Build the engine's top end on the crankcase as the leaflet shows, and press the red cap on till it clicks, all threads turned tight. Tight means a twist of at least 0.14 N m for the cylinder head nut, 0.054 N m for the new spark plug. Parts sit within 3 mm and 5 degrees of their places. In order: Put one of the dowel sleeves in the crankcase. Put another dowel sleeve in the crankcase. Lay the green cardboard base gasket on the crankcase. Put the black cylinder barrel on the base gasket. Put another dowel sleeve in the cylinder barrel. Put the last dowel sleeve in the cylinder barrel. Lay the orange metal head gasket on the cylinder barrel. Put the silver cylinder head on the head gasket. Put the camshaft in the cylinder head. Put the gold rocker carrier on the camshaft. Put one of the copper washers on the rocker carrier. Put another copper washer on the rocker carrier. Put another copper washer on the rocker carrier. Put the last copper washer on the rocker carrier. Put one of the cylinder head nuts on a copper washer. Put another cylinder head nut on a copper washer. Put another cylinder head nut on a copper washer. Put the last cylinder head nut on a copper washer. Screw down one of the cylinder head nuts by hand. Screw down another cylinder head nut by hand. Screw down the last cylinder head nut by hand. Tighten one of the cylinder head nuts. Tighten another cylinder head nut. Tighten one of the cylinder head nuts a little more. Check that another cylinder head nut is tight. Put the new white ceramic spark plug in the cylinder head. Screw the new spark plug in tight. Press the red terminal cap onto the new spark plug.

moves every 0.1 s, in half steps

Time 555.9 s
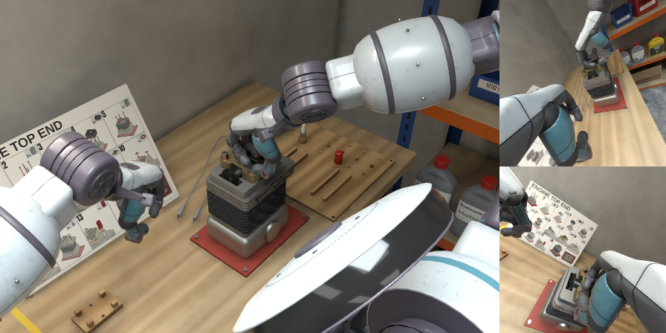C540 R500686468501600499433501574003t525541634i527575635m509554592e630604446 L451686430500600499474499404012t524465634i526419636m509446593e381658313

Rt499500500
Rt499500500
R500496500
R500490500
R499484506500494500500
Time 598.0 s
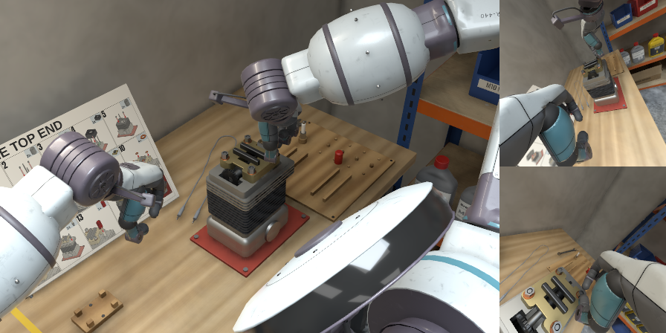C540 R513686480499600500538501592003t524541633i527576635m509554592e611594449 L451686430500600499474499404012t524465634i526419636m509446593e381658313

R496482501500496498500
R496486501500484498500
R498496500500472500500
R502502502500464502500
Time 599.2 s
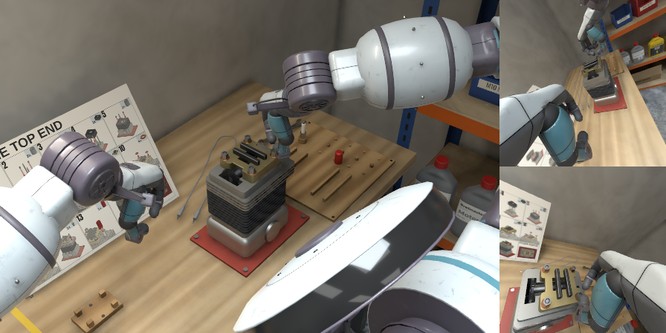C540 R512683481500600499477501597003t524541633i527576635m509554592e634614452 L452686430500600499474499404012t524465634i526419636m509446593e381658313

R500500502500464502500
R500502502500464502500
R500500502500462500500
R500500502500462500500
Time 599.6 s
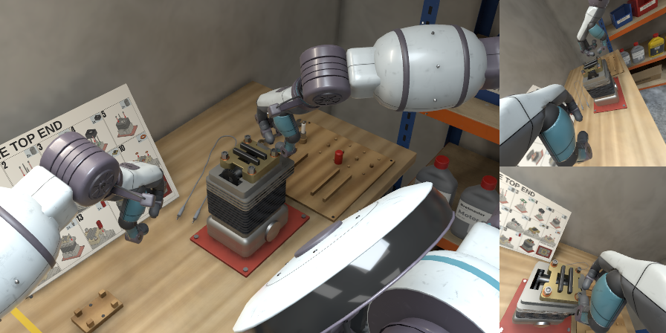C540 R512683481501600499449501586003t524541633i527576635m509554592e641626454 L452686430500600499474499404012t524465634i526419636m509446593e381658313

R500500502498462500500
R501502504498464502500
R501504504500468502500
R500512502500480500500
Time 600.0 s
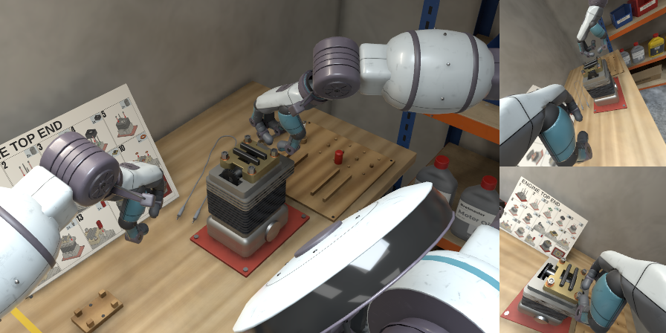C540 R512684482500600499429501570003t524541633i527576635m509554592e646637455 L451686430500600499474499404012t524465634i526419636m509446593e381658313

R500516500
R500514498
hold
hold
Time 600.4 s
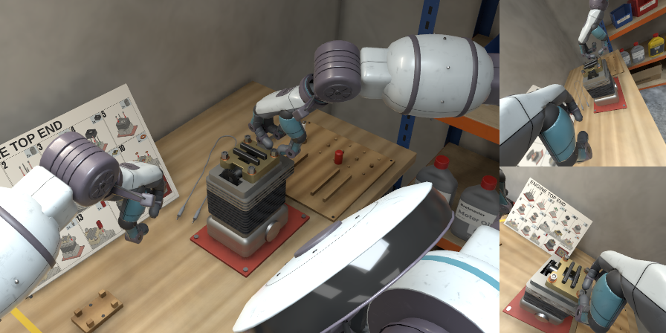C540 R512686482500600499426501568003t524541633i527576635m509554592e646639456 L451686430500600499474499404012t524465634i526419636m509446593e381658313

hold
Rt500504500i500497500
Rt500505500i500495500
hold
Rt500504500i500495500
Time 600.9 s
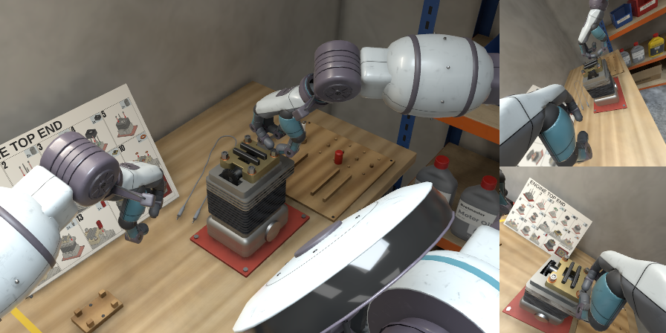C540 R512686482500600499426501568000t524545634i527572636m509554592e646639456 L451686430500600499474499404012t524465634i526419636m509446593e381658313

Rt500499500i500499500
Rt501505496i501493496m500500498
Rt502511493i502488493m500499496
Rt502510495i502490494
Rt502511494i502489494m500500496
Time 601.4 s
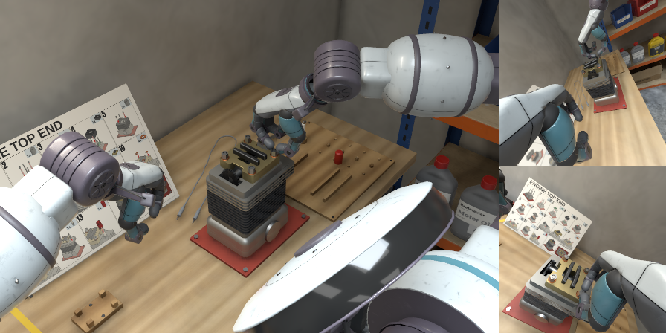C540 R512686482500600499426501568000t524545633i527572636m509554589e646639456 L451686430500600499474499404012t524465634i526419636m509446593e381658313

Rt502512494i502488494m500500496
Rm500500496
Rt502513494i503487493m500500496
hold
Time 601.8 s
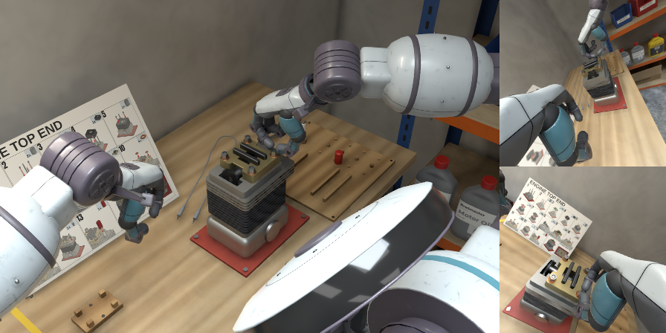C540 R512686482500600499426501568000t524546633i527572636m509554584e646639456 L451686430500600499474499404012t524465634i526419636m509446593e381658313

Rt502514493i503486492m500501498
hold
Rt502514492i502485491m500501498
hold
Rt502515491i502484490
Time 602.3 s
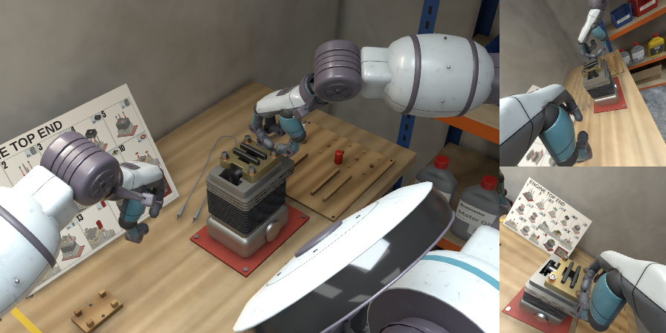C540 R512686482500600499427501568000t525546633i529572636m509555581e646639456 L452686430500600499474499404012t524465634i526419636m509446593e381658313

hold
Rt502517491i501483490m500500499
R499500496500506500500
R500500498500518500500
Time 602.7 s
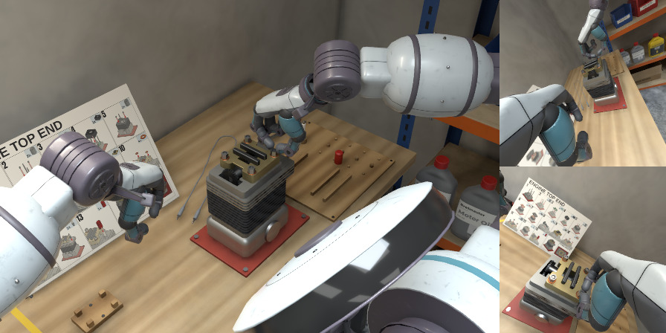C540 R512686482500600499428501569000t523546634i527572636m509555580e646638456 L451686430500600499474499404012t524465634i526419636m509446593e381658313

R502502498500526500500t504518489i504482489m500501498
R502502498500530500500
R502500498500524500500
R500500498500514500500
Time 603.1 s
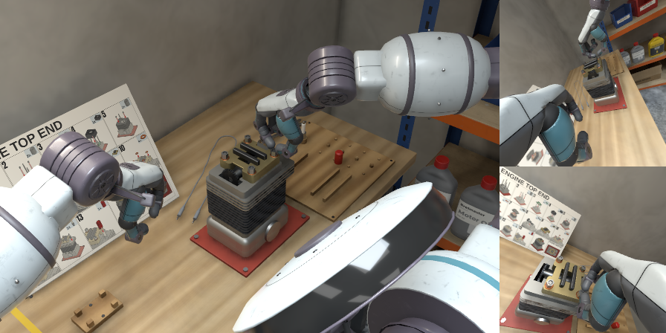C540 R512686482500600499441501581000t523546634i527572636m509556579e644632455 L451686429500600499474499404012t524465634i526419636m509446593e381658313

hold
hold
hold
R500502498500516500500
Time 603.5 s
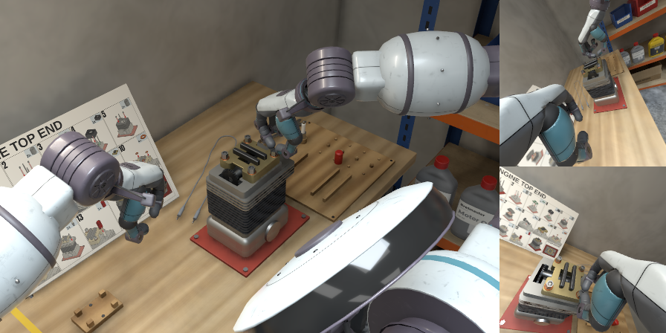C540 R512686482500600499443501582000t523546634i527572636m509556578e643630455 L452686430500600499474499404012t524465634i526419636m509446593e381658313

R500502498500528500500
R500502498500524498500
hold
R500502500500502500500
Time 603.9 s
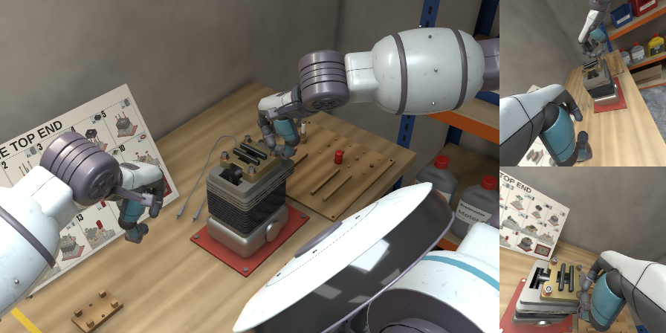C540 R512686481500600499455501589000t522546634i527572636m509556578e640624454 L451686429500600499474499404012t524465634i526419636m509446593e381658313

hold
R500502500500502500500
R500502498500516500500
R500502498500528500500e471460497
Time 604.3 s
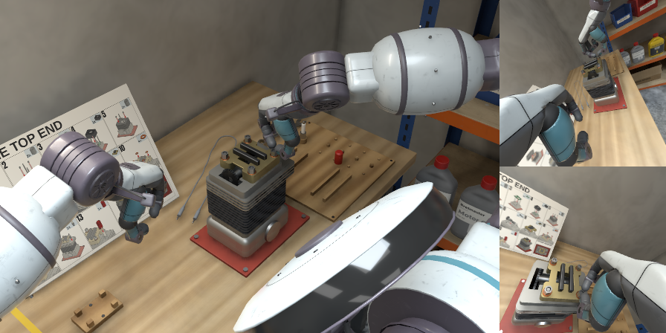C540 R512686481499600499458501591000t522546634i527572636m509556578e639623454 L452686430500600499474499404012t524465634i526419636m509446593e381658313

R498502498500524498500
hold
hold
Rt512517490i504482490
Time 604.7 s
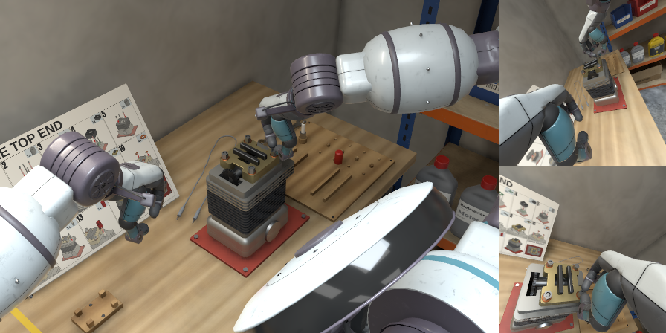C540 R512686481500600499468501595000t522546634i527572636m509556578e636618453 L452686430500600499474499404012t524465634i526419636m509446593e381658313

hold
hold
Rt511518489
hold
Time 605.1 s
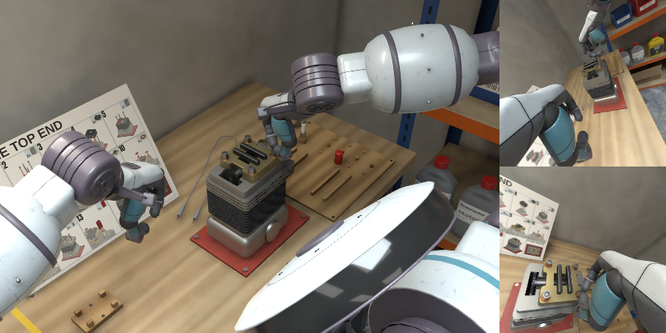C540 R513686481500600499468501595000t526545634i527571636m509556578e637619453 L452686430500600499474499404012t524465634i526419636m509446593e381658313

hold
Rt510518489
hold
hold
Rt506509495i502491496
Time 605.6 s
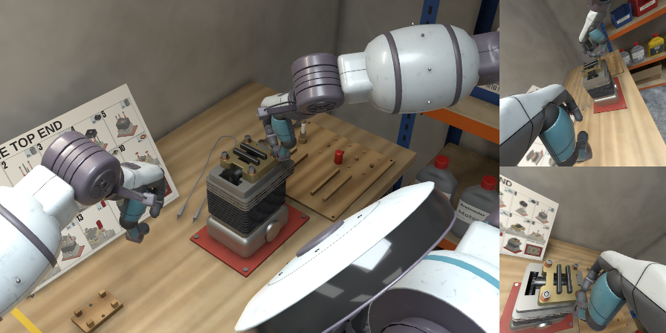C540 R513686481500600499468501595000t530545634i527571636m509556578e637619453 L452686430500600499474499404012t524465634i526419636m509446593e381658313

Rt499500500i500499500
Ri500501500
Rt498499500
Rt500498500i500501500
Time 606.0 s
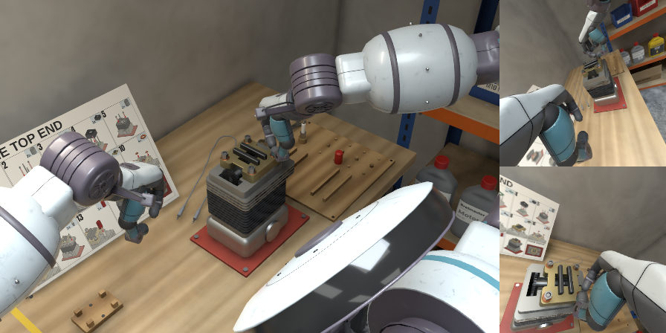C540 R512686481500600499468501595000t529544634i527572636m509556578e636618453 L451686429500600499474499404012t524465634i526419636m509446593e381658313

Ri500502500
Rt500497500i499504500
Rm500500501
Rt497499500i500502500m500499506
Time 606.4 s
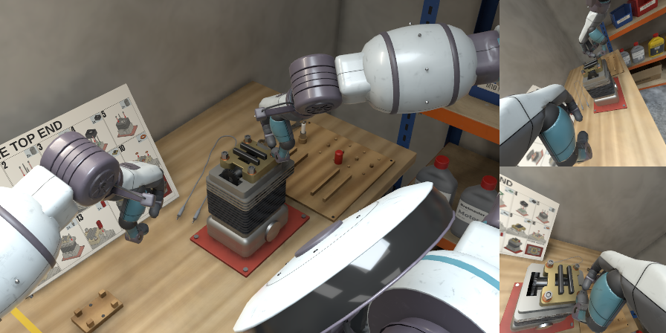C540 R512686481500600499468501595004t529541634i526576636m509556579e636618453 L452686430500600499474499404012t524465634i526419636m509446593e381658313

Rt496500499m500500507
Ri500499499m500500507
Rt498500499m500500507
Rm500499506
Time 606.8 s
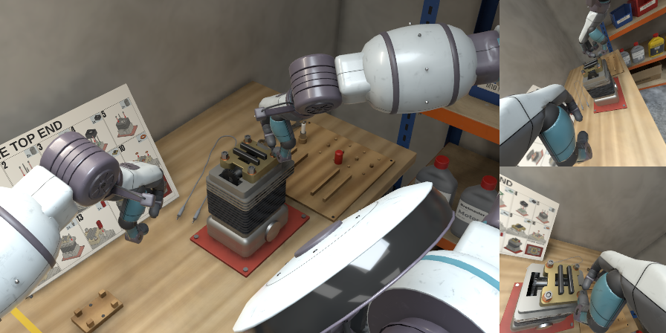C540 R512686481500600499468501595004t526541633i526575635m509555587e636618453 L451686430500600499474499404012t524465634i526419636m509446593e381658313

Rt499500500m500499505
hold
hold
R500488500
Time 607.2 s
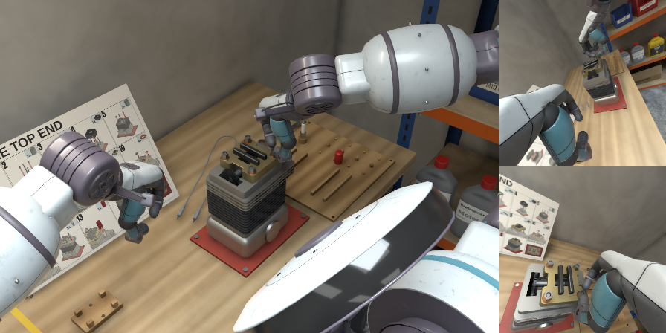C540 R512686481500600499468501595003t525541633i527575635m509554592e636618453 L451686430500600499474499404012t524465634i526419636m509446593e381658313

R502478500500496500500
R500482500500482500500
R500496500500468500500
R501502504500462500500
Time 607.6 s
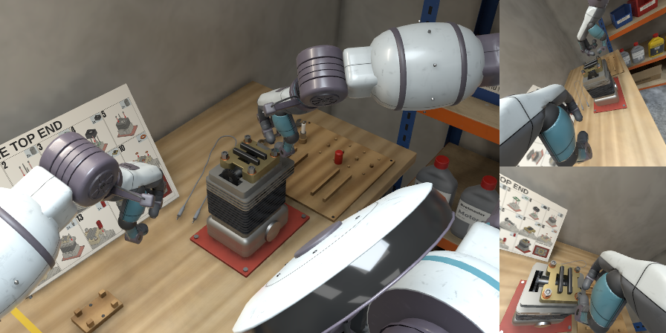C540 R512683481501600499454501589003t525541633i527575635m509554592e639622453 L451686429500600499474499404012t524465634i526419636m509446593e381658313

R501504504500464502500
R500512502500478502500
R500518500
R500514500
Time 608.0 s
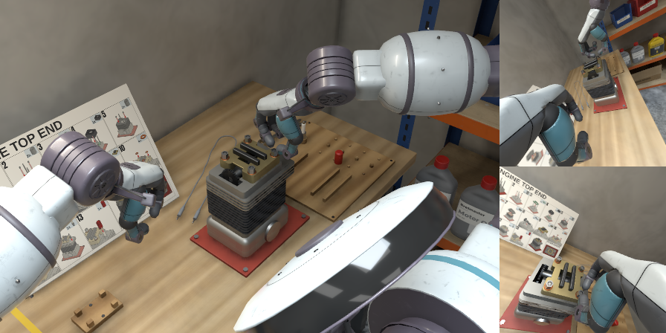C540 R512686482500600499443501582003t525541633i527575635m509554592e643631455 L452686430500600499474499404012t524465634i526419636m509446593e381658313

hold
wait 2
Rt499503500i500497500
Rt499505500i500495500
hold
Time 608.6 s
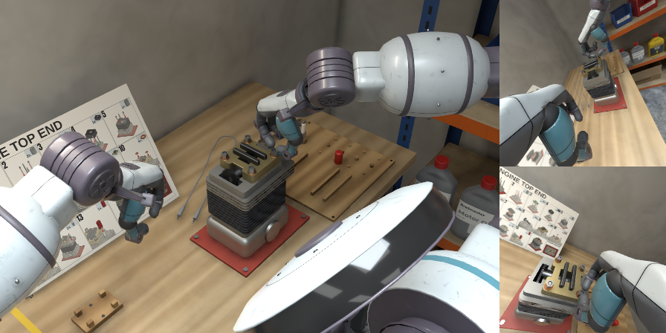C540 R512686482500600499443501582000t524544633i527573635m509554592e643631455 L451686430500600499474499404012t524465634i526419636m509446593e381658313

Rt500504500i500495500
Rt501501499i501498499
Rt502508495i502491495m500500498
Rt502515491i503485491m500499496
R500500498t502518490i503483490
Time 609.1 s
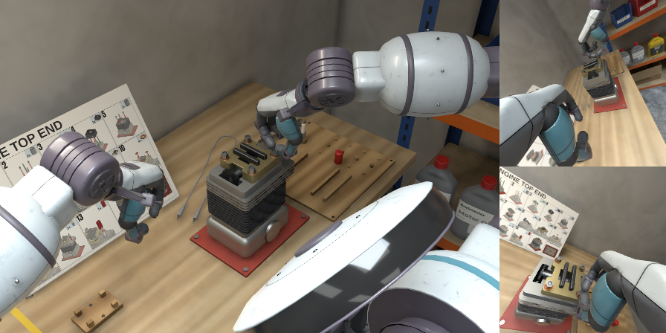C540 R512686482500600499443501582000t524545633i527571635m509554590e643631455 L451686430500600499474499404012t524465634i526419636m509446593e381658313

Rt503519490m500500496
Ri504482490m500500496
Ri502482489m500500496
Rm500500496
